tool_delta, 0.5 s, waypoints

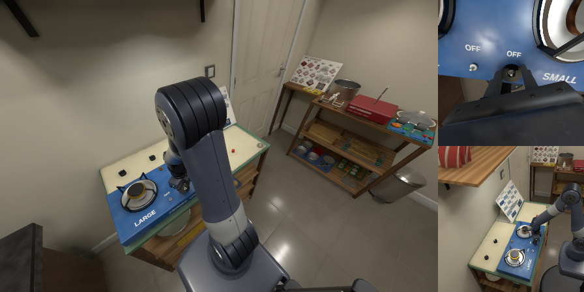R -165 638 357, 0 100 0, 41 0 91, 42. Base. Camera 729, 0 71 71, 100 0 0

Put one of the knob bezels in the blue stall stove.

R499500508500500500489 B500500500
